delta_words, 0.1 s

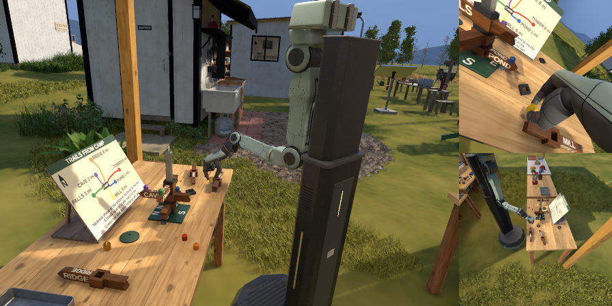R -69 641 1428, -4 100 -1, -97 -3 24, 7, tips 21 38 148, 22 73 150, 8 54 76, -14 51 68. Base. Camera 740, 2 33 94, 100 -5 0

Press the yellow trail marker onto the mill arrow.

R right 11 down 3 away 48 tipaway 1 cw 9 close 7t503517495i502484494m500499501r500500500 B500500500
